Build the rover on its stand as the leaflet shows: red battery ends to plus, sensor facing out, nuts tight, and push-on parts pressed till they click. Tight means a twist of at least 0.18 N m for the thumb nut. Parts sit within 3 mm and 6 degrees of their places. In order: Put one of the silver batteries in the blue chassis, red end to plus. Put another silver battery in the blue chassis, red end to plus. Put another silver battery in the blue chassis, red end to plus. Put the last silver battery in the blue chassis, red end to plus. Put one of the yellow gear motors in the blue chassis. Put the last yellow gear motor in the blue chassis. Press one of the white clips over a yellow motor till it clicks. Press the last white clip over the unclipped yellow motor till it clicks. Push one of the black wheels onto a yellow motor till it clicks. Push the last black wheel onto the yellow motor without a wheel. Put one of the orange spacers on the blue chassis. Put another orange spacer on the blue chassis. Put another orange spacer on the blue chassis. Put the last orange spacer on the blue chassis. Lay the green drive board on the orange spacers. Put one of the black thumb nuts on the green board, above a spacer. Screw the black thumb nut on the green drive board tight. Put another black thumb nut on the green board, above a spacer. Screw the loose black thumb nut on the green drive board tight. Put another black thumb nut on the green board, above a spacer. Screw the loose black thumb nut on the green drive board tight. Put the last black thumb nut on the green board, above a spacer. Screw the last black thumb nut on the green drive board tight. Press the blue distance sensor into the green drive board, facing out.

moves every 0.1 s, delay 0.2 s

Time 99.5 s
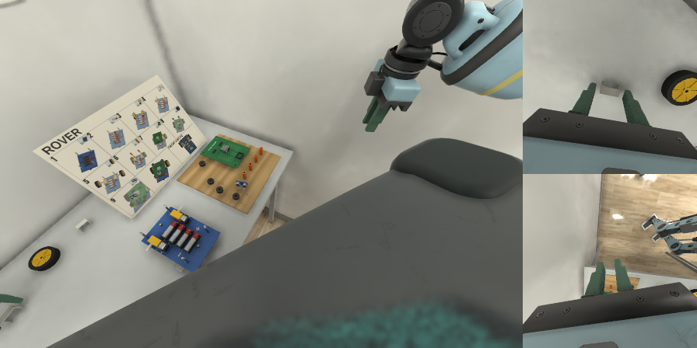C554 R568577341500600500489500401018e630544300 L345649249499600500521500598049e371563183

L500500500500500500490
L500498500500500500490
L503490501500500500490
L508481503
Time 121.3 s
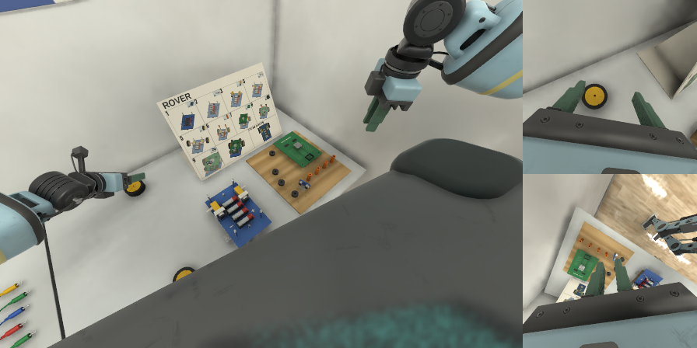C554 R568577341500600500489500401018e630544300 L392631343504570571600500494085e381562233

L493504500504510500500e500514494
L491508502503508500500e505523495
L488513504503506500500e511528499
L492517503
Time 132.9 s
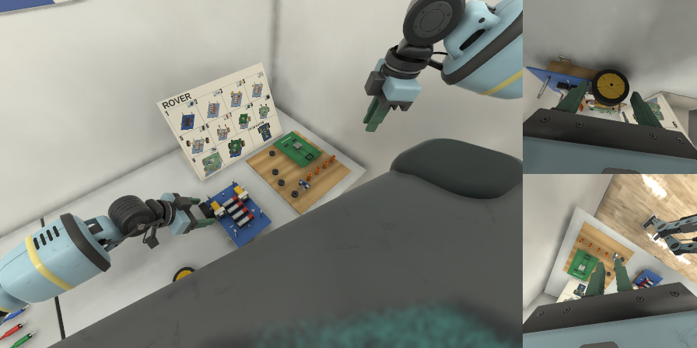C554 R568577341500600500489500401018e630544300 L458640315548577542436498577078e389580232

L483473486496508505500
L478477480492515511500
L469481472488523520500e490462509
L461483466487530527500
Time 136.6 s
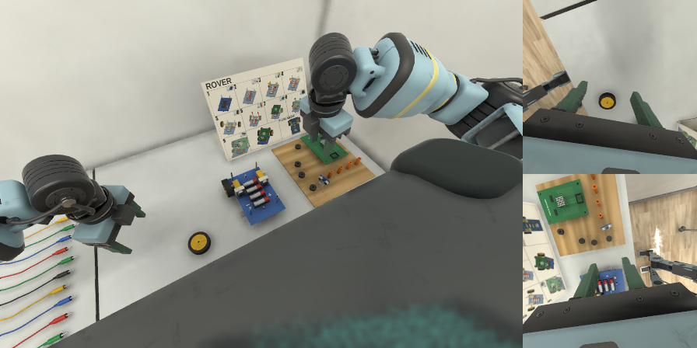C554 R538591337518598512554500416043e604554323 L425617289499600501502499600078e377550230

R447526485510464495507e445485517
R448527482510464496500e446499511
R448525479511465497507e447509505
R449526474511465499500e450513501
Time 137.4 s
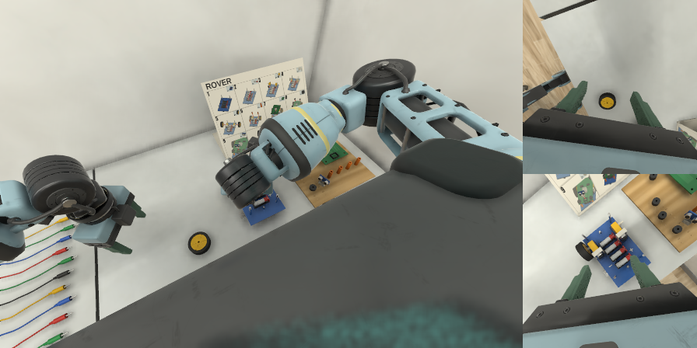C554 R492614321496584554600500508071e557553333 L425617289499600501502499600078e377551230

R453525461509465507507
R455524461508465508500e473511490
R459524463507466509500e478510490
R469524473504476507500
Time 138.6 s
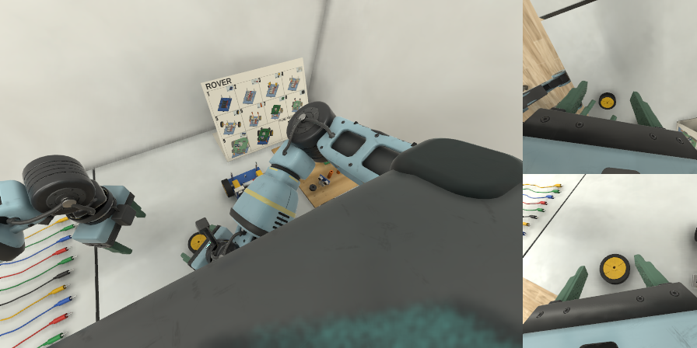C554 R456641293436564542555500584084e532568324 L425617289499600501502499600078e377551230

hold
hold
R499509503
R499518506
R499518504
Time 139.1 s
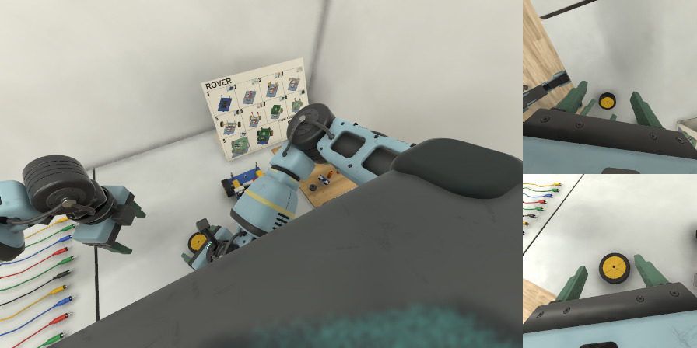C554 R456641293436564542555500583084e532568324 L425617289499600501502499600078e377551230

R500514501e505514496
R500510500501500501500e507515497
R500507500e507512497
R500504500500500500500e504507498
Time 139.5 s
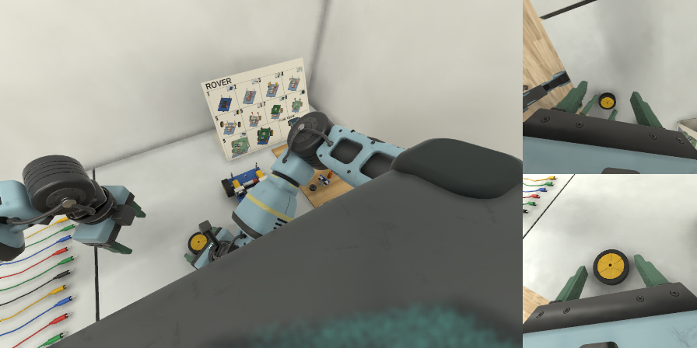C554 R455648295436564542555500583084e533573322 L425617289499600501502499600078e377551230

R500503500
hold
hold
hold
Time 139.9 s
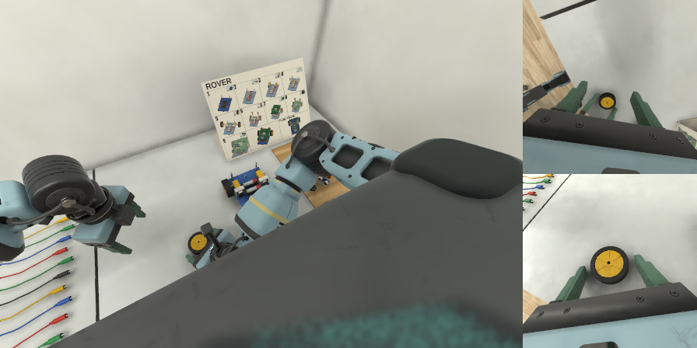C554 R455651295436564542555500583084e535577321 L425617289499600501502499600078e377551230

R500500500500500500460
R500500500500500500460
R500500500500500500460
R500500500500500500460
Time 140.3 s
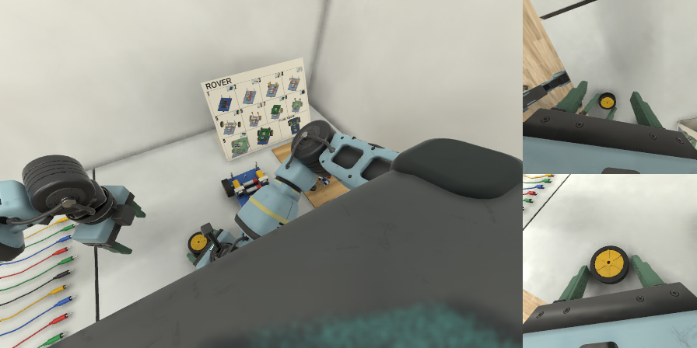C554 R455651295436564542555500583069e535577321 L425617289499600501502499600078e377550230

R500500500500500500490
R500500500500500500490
R500493500500500500490
R500481500
R499469501
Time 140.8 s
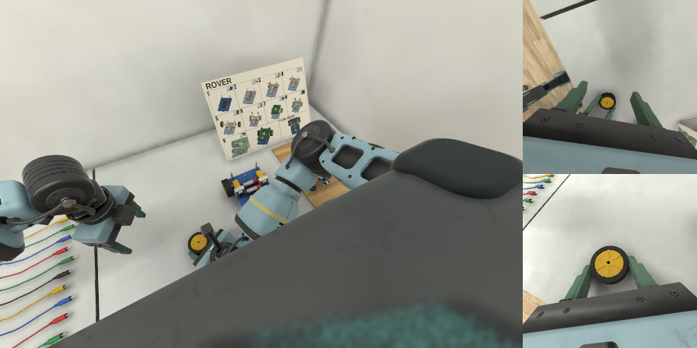C554 R455651295436564542555500583063e535577321 L425617289499600501502499600078e377550230

R500460501
R503458505499503499500
R509463512497507496500
R519474522493515491500
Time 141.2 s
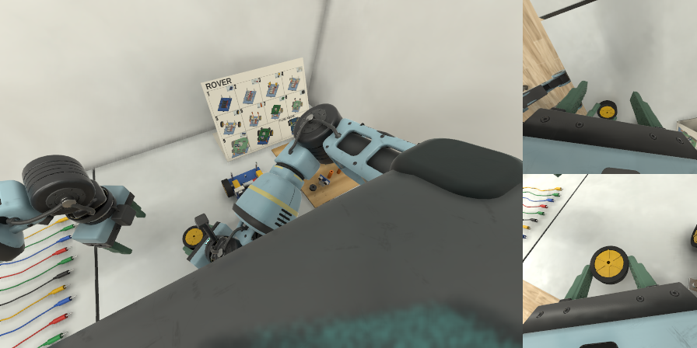C554 R456636295436564543556500583063e536570325 L425617289499600501502499600078e377551230

R529487532487526486500
R537496538481534483500
R541499540477537484500e527487509
R541500539475537487500
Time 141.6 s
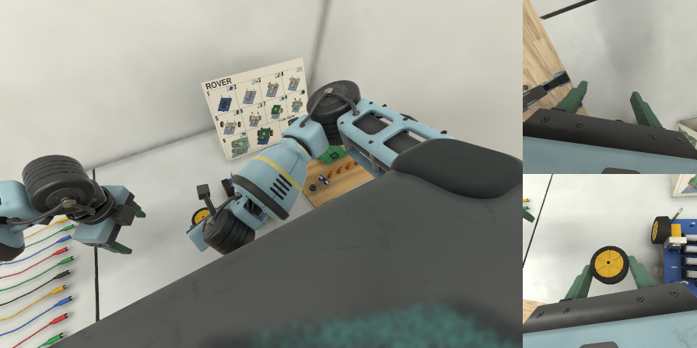C554 R466626306460579547577501563063e540560329 L425617289499600501502499600078e377551230

R540499538473537490500
R539499537472537494500
R537498537472537499500
R535498536473536503500
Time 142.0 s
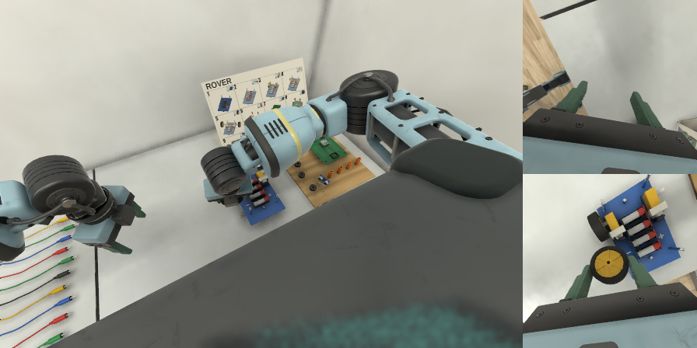C554 R483626322496597522599501513063e555556333 L425617289499600501502499600078e377551230

R534497536473536506500
R532496536474536510500
R529495537476536513500
R527496537478536516500
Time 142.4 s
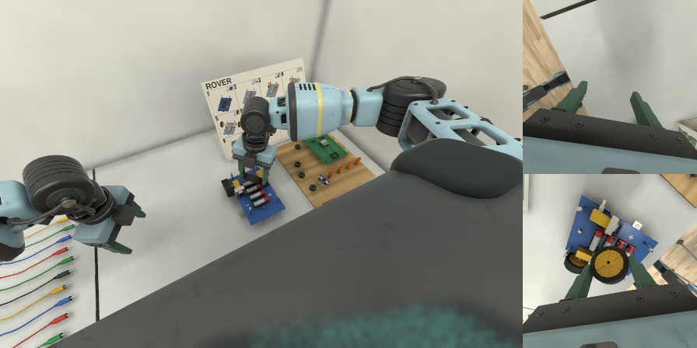C554 R498624338491598482591501458063e576558332 L425617289499600501502499600078e377551230

R523500535481535519500e539508484
R519508530487529517500
R514519522493518511500
R509528513497509506500
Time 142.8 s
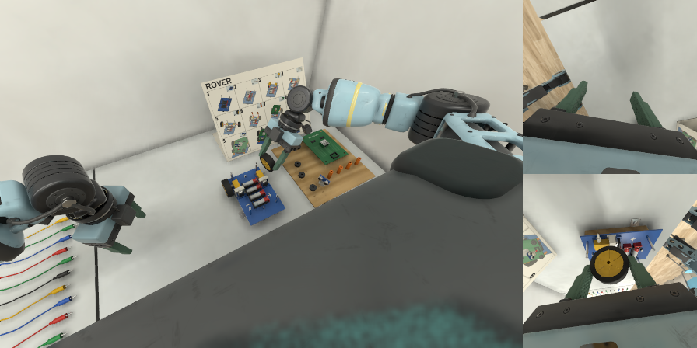C554 R509623354453582468556501417063e594562326 L425617289499600501502499600078e377551230

R504531506
R501527501
R500519500
R501513500
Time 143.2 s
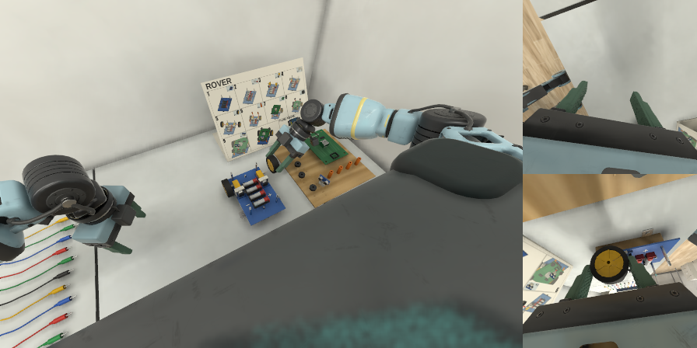C554 R513635359442576471546501411063e597568322 L425617289499600501502499600078e377551230

R500509499
R499506499
R500504500
hold
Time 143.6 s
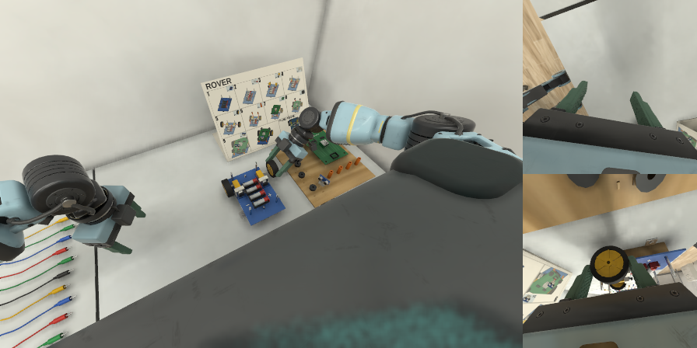C554 R513640359442576471546501411063e594572322 L425617289499600501502499600078e377551230

hold
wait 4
R499500500499500500500
R497500500498499500500
R496500499
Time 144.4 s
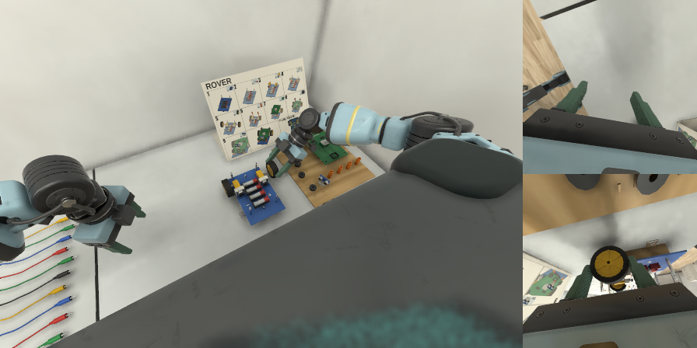C554 R513641359442576471546501411063e594572322 L425617289499600501502499600078e377551230

R496500498
R496500498
R496500498
R496500498
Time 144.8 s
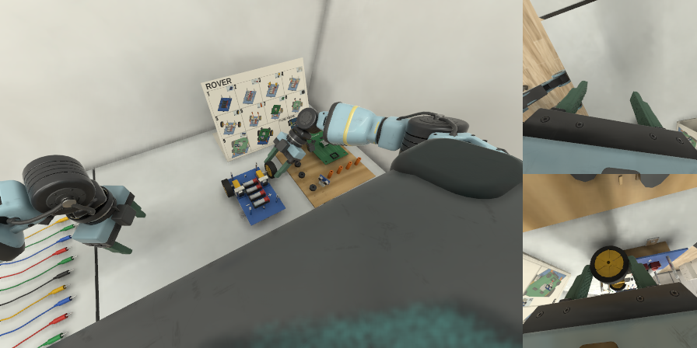C554 R511641358443576469547500412063e593573323 L425617289499600501502499600078e377551230

R496500498
R497500498
R498500499
R499500499
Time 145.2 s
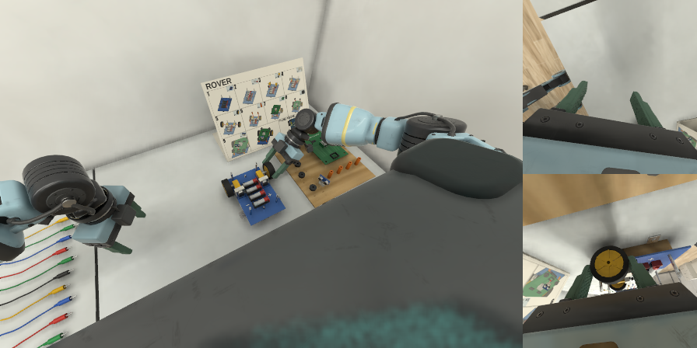C554 R509641358443576469547500412063e592573323 L425617289499600501502499600078e377551230

hold
hold
hold
R498500499
R495500498e499497502
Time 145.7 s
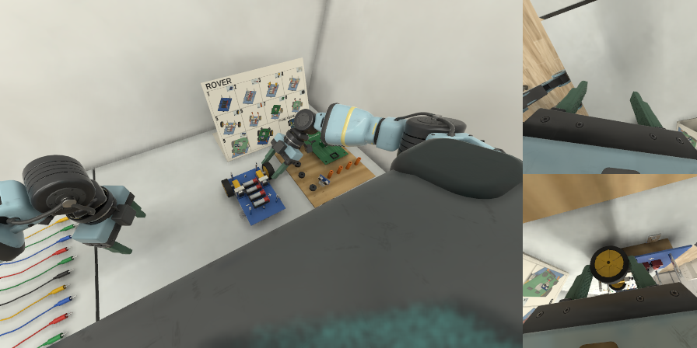C554 R509641357443576469547500412063e592573323 L425617289499600501502499600078e377551230

R494500497
R495499497
R493499496
R492500496
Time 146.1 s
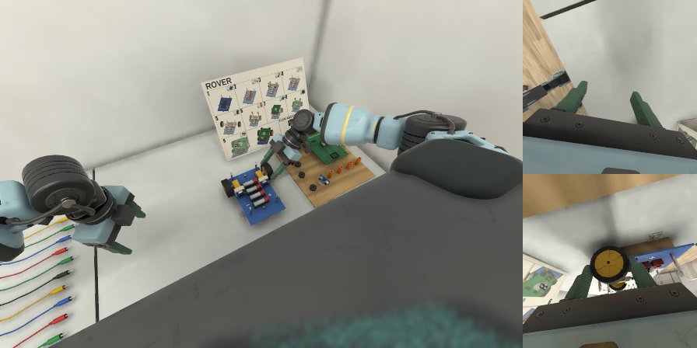C554 R508641357443576470546500411063e591572323 L425617289499600501502499600078e377550230

R490500495
R489500494
R488500493
R487500493
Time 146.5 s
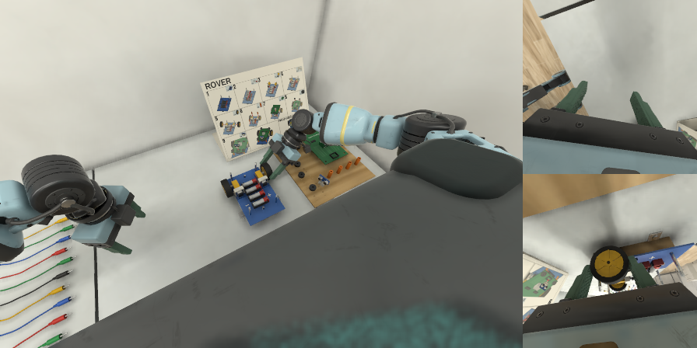C554 R507641356444577470546499411063e591572323 L425617289499600501502499600078e377550230

hold
hold
R485500492
R484501491
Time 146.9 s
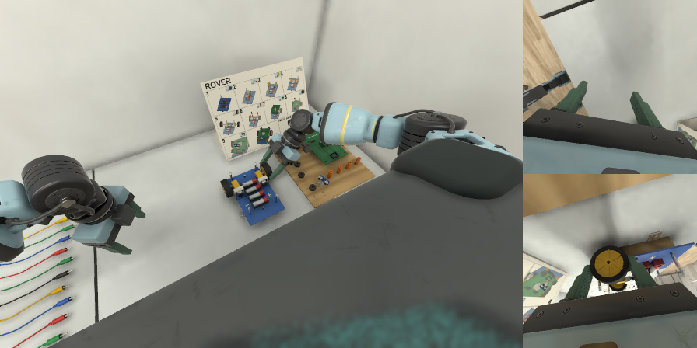C554 R507641356444578470546499411063e591571323 L425617289499600501502499600078e377550230

hold
hold
hold
R492501495
R498501499499500503515
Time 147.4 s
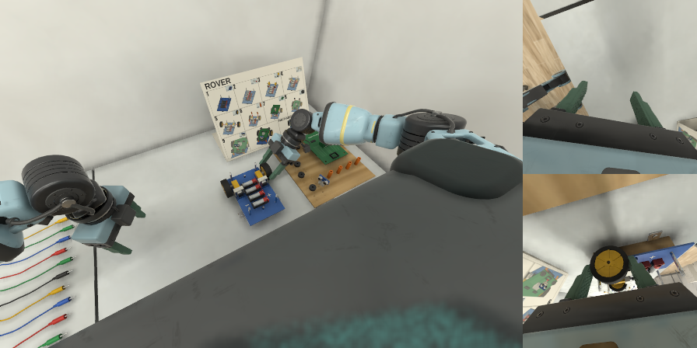C554 R507641356445578471546499411063e590571323 L425617289499600501502499600078e377550230

R499501499
R500501500
hold
R502498501
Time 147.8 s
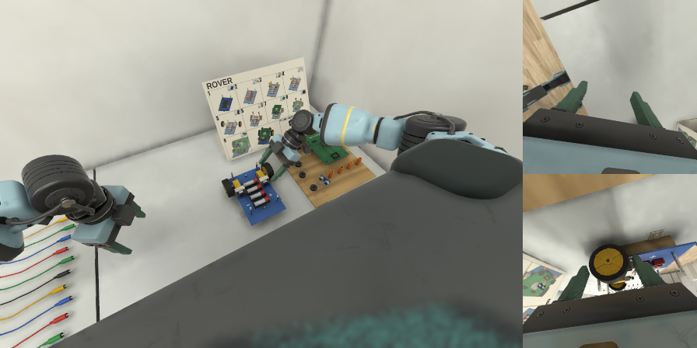C554 R507641356443576470546500411078e592572323 L425617289499600501502499600078e378550230

R507491504
R512482507
R514475508
R516472507500501499492e514483499
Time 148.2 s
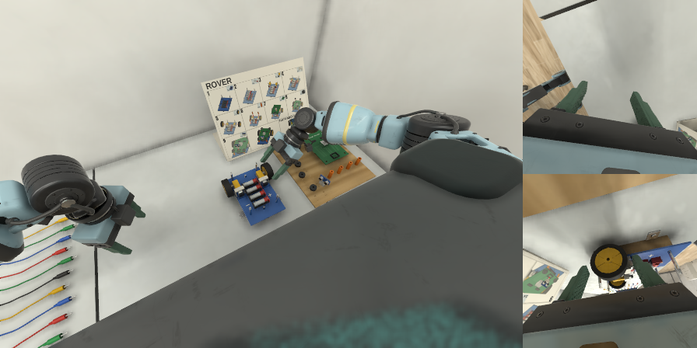C554 R509638357443576470546500411078e593571323 L425617289499600501502499600078e377550230

R523476505502509495500e525477495
R533484502504518490478
R545493498504526484500
R554497498504531480486
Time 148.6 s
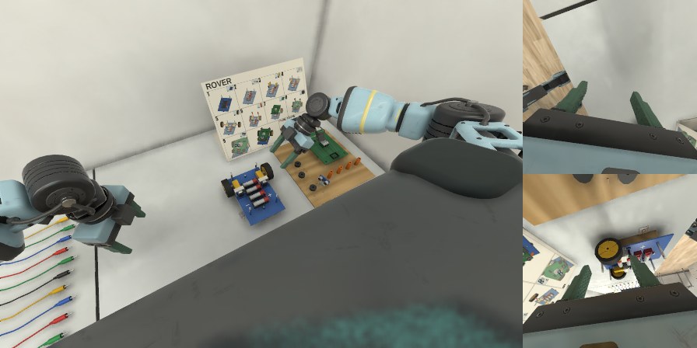C554 R518628360444580477537500407063e601564322 L425617289499600501502499600078e377550230

R560500497502534477500
R564500496498537476488
R563500495495538476500
R557501495492536477500
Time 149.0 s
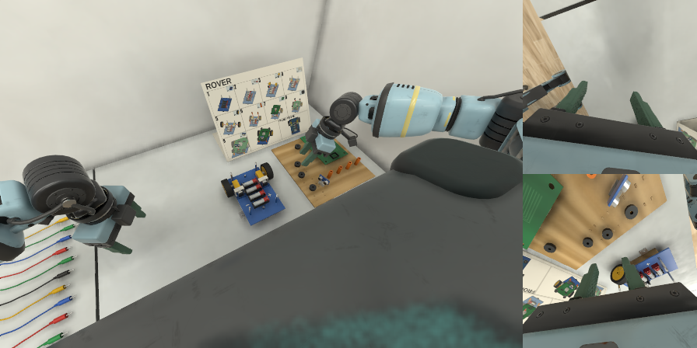C554 R543627359468595502490499400036e617554313 L425617289499600501502499600078e377551230

R545506495493527483500
R531510496495516490500
R517513497497507495500
R507513499499502498497
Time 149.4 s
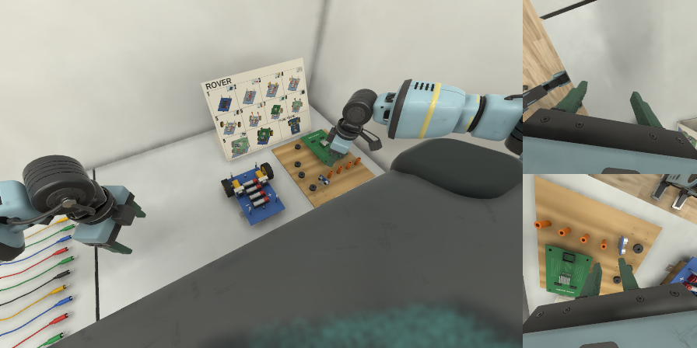C554 R565628357497600502447500415031e623551308 L425617289499600501502499600078e377551230

R501511500
R499509500
R499506500
R500503500
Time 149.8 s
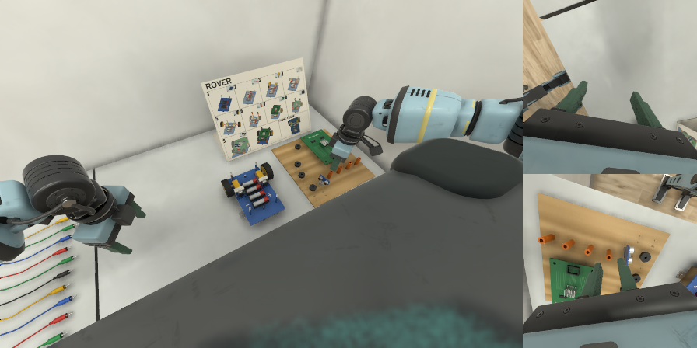C554 R568634356500600500443500418028e623552308 L425617289499600501502499600078e377551230

hold
R500501500
hold
hold
R500510502
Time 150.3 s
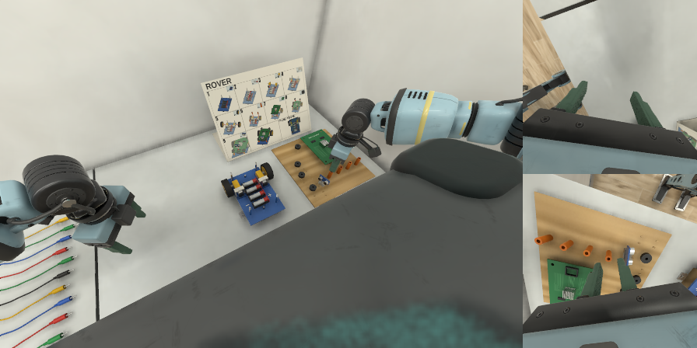C554 R568635356500600500443500418028e622552309 L425617289499600501502499600078e377551230

R500519503
R501520502e493505506
R500514501
R500509500500500500500
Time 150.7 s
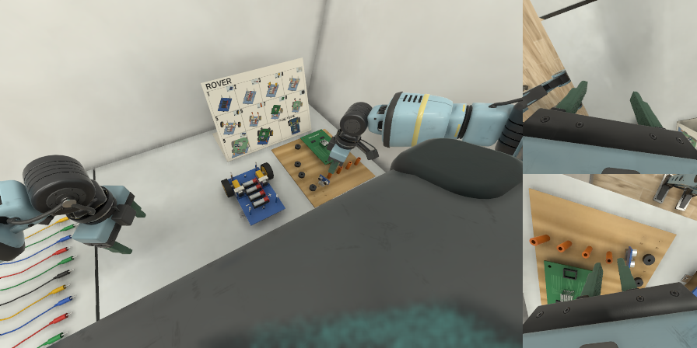C554 R568639357500600500443500418028e621554310 L425617289499600501502499600078e377551230

R500507499
R500505500
R500503500
hold
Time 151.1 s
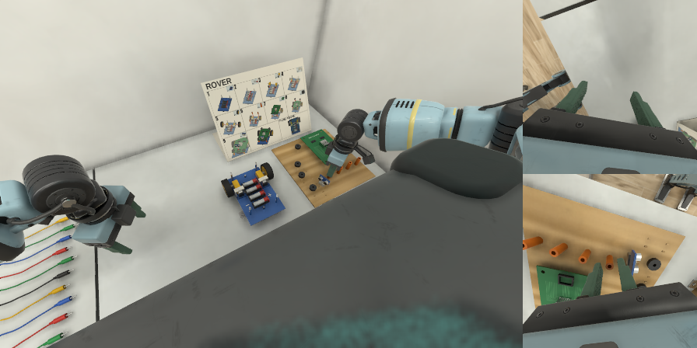C554 R568644357500600500443500418028e620555311 L425617289499600501502499600078e377551230

hold
R500500500
hold
R500500500500500500472
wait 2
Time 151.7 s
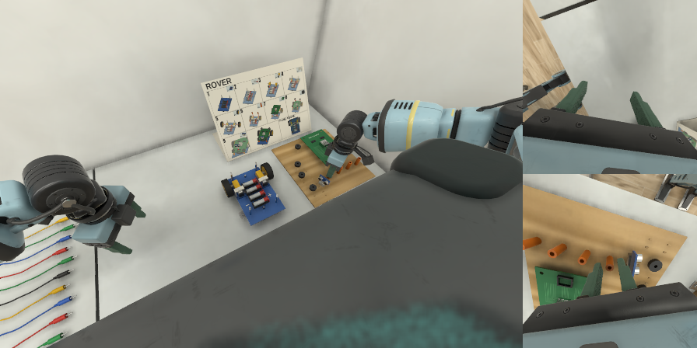C554 R568645357500600500443500418028e619555311 L425617289499600501502499600078e377551230

hold
R500498500
R500489500
R497477500
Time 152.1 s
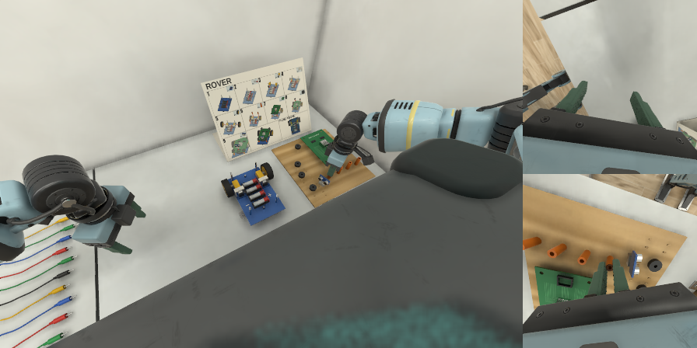C554 R568645357500600500443500418012e619555311 L425617289499600501502499600078e377551230

R485469499500496500500
R471467499500490500500
R456475497499485500500
R445483495499482500500e472503523
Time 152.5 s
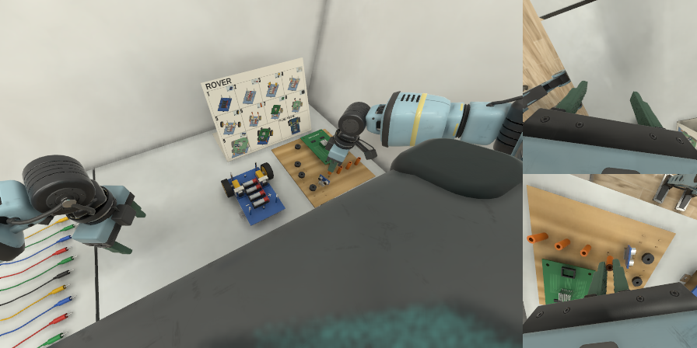C554 R565636357500600500445500416012e620553310 L425617289499600501502499600078e377551230

R441487494500480500500e465504526
R441487495500479500500e461504525
R441488495500480500500e458504523
R441488495500480501500e456503521
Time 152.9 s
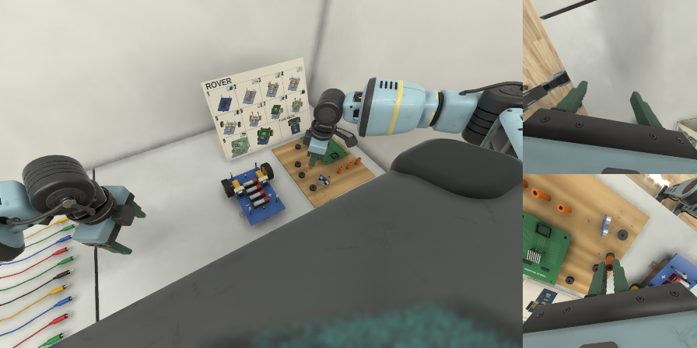C554 R543627355500600500469500405012e609554319 L425617289499600501502499600078e377550230

R440489494500480501500e453502519
R441488495501480500500
R441487495501480500500
R441488495500480500500
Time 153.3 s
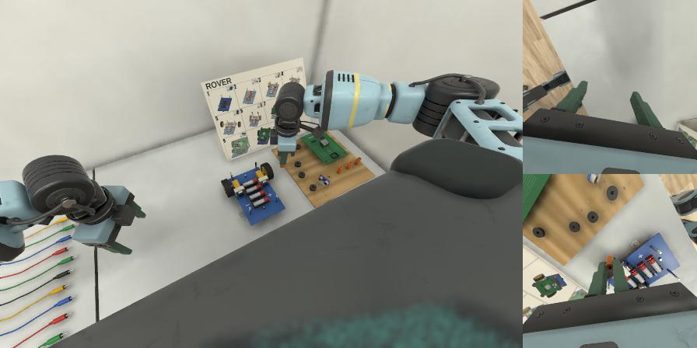C554 R517622352500600499500499400012e590555329 L425617289499600501502499600078e377551230

R442489495500479501500
R444491495501480501500
R455498496501485500500e456497499
R469505497501490500500e468499498
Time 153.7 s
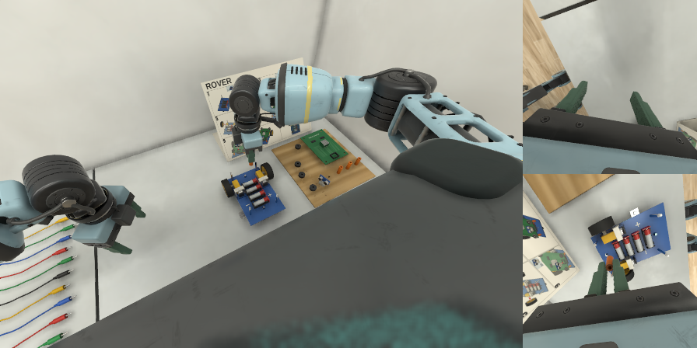C554 R492616350500600499531499405012e567555333 L425617289499600501502499600078e377550230

R485510498
R496512499500499501500
R500510500
R501508501
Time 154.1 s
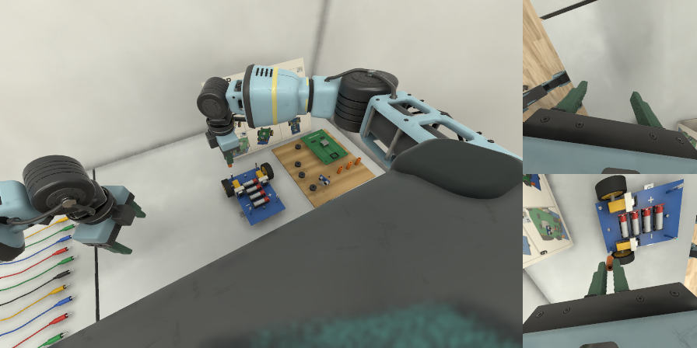C554 R477618349500600500546500411012e553555333 L425617289499600501502499600078e377551230

R500505500
R500503500
hold
hold
